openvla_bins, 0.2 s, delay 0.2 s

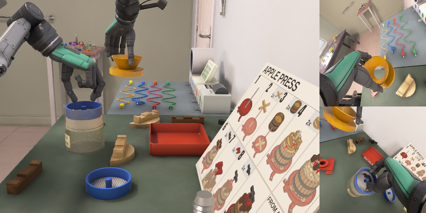R -190 -27 843, 6 94 32, 97 -12 19, 31, tips 15 22 124, 23 68 125, 6 68 125, -10 40 66, -21 39 60. L -109 -148 1050, -1 95 30, 42 28 -86, 85, tips 14 10 124, 21 -95 125, 4 -86 126, -12 -84 121, -28 -86 110. Base. Camera 355, 2 -96 -28

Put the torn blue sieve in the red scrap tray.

128 128 128 128 128 128 56 128 129 128 128 128 128 128 128 128 128 128 128 128 128 128 128 128 128 128 128 128 188 128 128 128 128 128 128 128 128 128 128 128 128 128 128 128 128 128 128
